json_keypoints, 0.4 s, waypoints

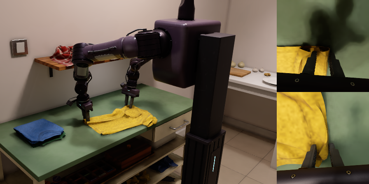R 552 -173 797, 0 17 -98, 99 14 3, 27. L 565 156 798, 3 -17 -99, 98 -17 6, 26. Base. Camera -639 1050 1492, 63 -70 -33, -73 -68 4
{"right": {"points": [551.7, -193.6, 915.6, 528.7, -176.0, 796.9, 574.9, -169.4, 798.1]}, "left": {"points": [560.6, 176.5, 916.6, 587.5, 152.4, 799.8, 541.9, 160.2, 796.9]}, "base": [0.0, 0.0, 0.000]}

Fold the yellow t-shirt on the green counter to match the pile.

{"right": {"points": [547.8, -194.6, 914.3, 528.7, -176.4, 795.7, 566.8, -170.9, 796.6]}, "left": {"points": [555.8, 178.3, 913.3, 579.5, 154.1, 796.6, 541.6, 160.5, 793.9]}, "base": [0.1, 0.0, 0.000]}
